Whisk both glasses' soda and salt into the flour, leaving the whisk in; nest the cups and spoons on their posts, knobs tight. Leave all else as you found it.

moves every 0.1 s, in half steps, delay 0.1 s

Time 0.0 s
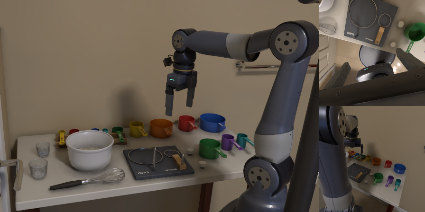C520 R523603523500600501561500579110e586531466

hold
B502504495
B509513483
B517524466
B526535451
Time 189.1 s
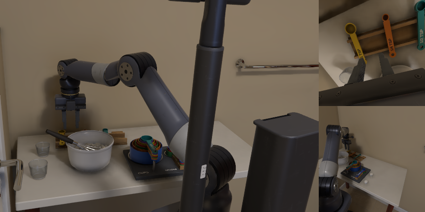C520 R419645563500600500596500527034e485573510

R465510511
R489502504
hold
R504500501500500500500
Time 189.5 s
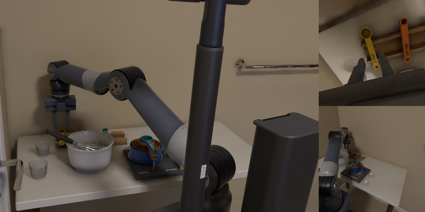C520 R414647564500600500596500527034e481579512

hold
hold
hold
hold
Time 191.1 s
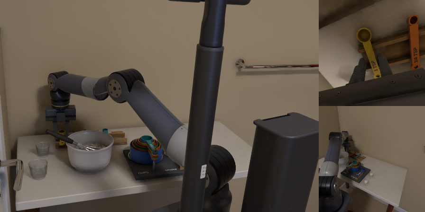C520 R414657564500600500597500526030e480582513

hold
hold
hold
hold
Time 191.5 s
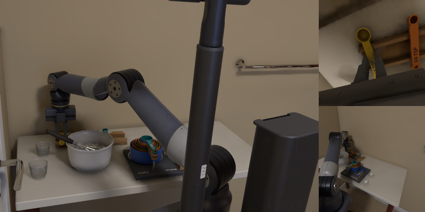C520 R414657564500600500597500526015e480582513

hold
R504498501500500500494
hold
hold
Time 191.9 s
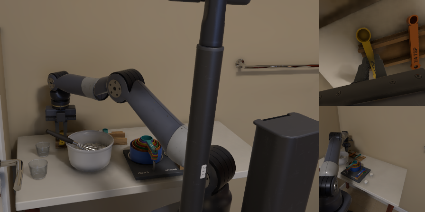C520 R414657564500600500597500526015e480582513

hold
hold
hold
hold
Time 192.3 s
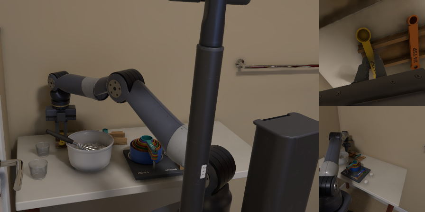C520 R414657564500600500597500526015e480582513

hold
R504496499
hold
hold
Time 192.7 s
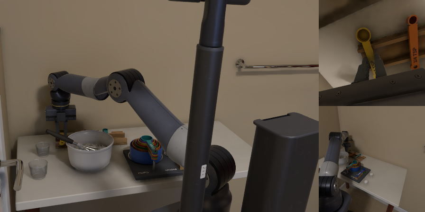C520 R415657564500600500597500526015e480581513

R502498498
hold
hold
hold
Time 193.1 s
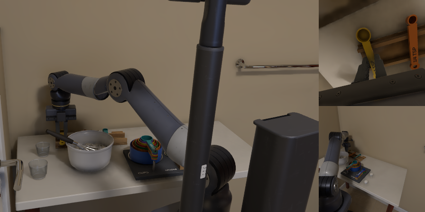C520 R415657564500600500597500526015e480581513

hold
hold
R502482498
R504464499
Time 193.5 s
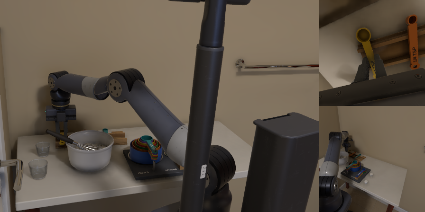C520 R415657564500600500597500526015e480581513

R522438494
R543422490
R567416483
R588428479
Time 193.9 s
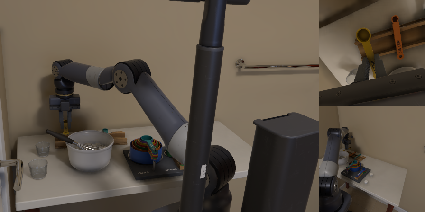C520 R423641562500600500597500526015e488568509

R607452475500498500500
R618478471
R621494467
R620498469498498500500
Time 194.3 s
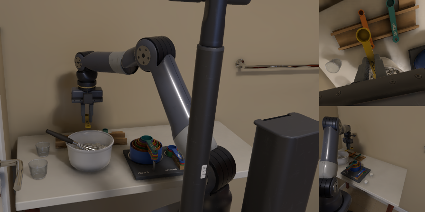C520 R443634557499600501596500527015e501553502

R622498470
R625500468
R625500468500498498500
R622498470
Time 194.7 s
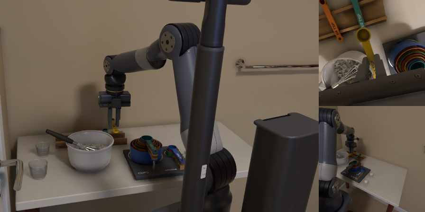C520 R473634550499600500596501529015e522539490

R621498469
R621500469498498500500
R621502469
R621502469
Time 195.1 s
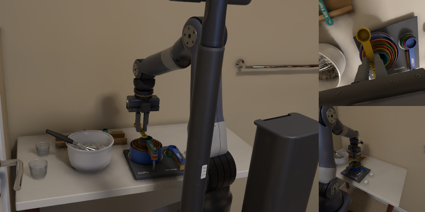C520 R499634543499600500595501530015e536533479

R620508471500498498500
R616516472
R595526476
R569534483
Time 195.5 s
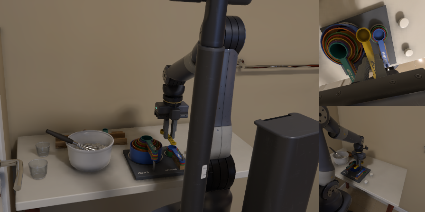C520 R521637538499600500595501531015e542532471

R538532493
R513522498
R502512500
hold
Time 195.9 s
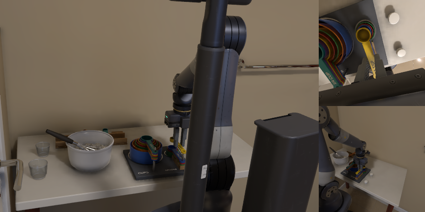C520 R528643536500600500595500531015e543532471

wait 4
R498500502
R498502502
hold
hold
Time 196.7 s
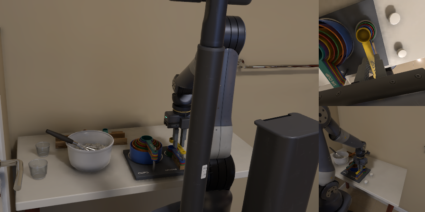C520 R527643537500600500595500531015e543532472

hold
R500502500500498500500
R500506500
R502508500
R502508500
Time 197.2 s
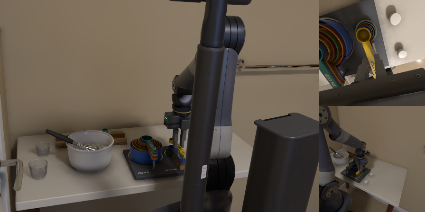C520 R527644537500600500595500532015e542532473

R500506500
R500506498
R500506498
R500504500
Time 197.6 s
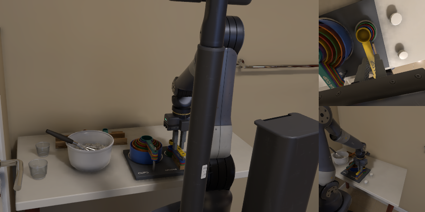C520 R527646537500600500595500531015e542532473

R500506500
R502508500
R502510500
R500510500
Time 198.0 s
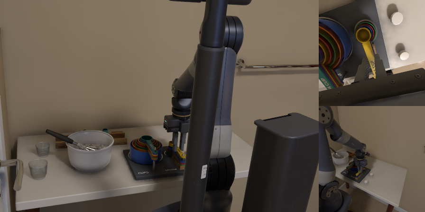C520 R527647537500600500595500531015e542532475

R500510500
R500508500
R502506500
hold
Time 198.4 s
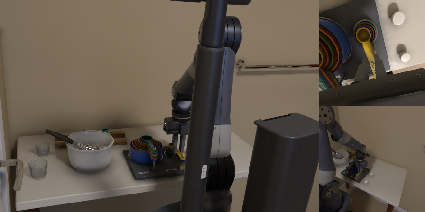C520 R527650537500600500595500531015e541532477

hold
R500500500
hold
R500500500500500500510
R500500500500500500509
hold
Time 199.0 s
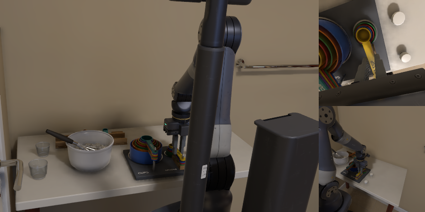C520 R527650537500600500595500531023e541533477

hold
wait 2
R500488498
R498474502500500500510
R474456515
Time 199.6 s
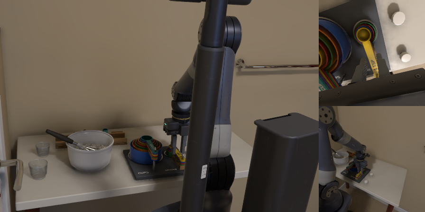C520 R527648537500600500595500531024e542532475

R449446530
R423448546500502500500
R405458556
R396478561500502500500
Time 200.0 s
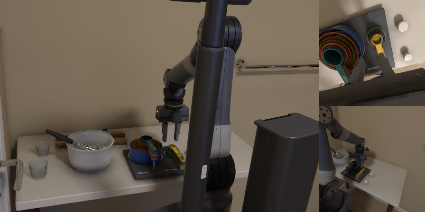C520 R517639543500600500595500531034e540532476

R394498560
R394516562500502502500
R395524562500504502500
R395526562
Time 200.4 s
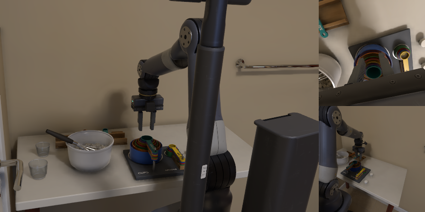C520 R494637556501600500596500530034e529537491

R394528562
R396528561502502502500
R398526559
R419520549502502502500
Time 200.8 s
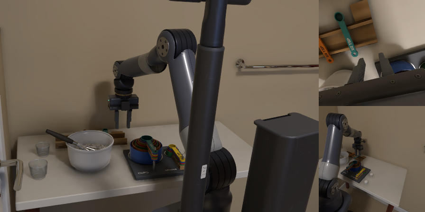C520 R471643569500600500596500528034e515548506

R442516535
R470508518
hold
R502498500500500500500
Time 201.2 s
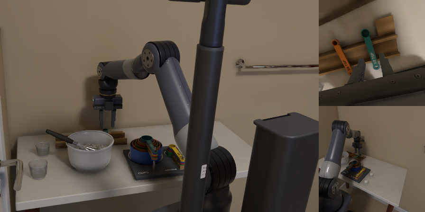C520 R457647577500600500596500527034e506558514

hold
hold
hold
hold
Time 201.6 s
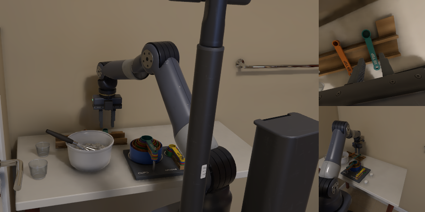C520 R457647577500600500596500527034e505558514

R504496499
R505496497
hold
hold
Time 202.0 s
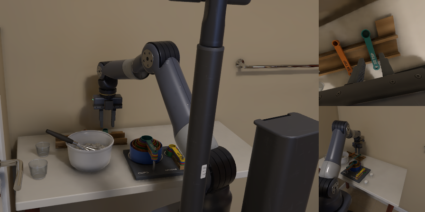C520 R457647577500600500596500527034e506558514

hold
hold
hold
hold
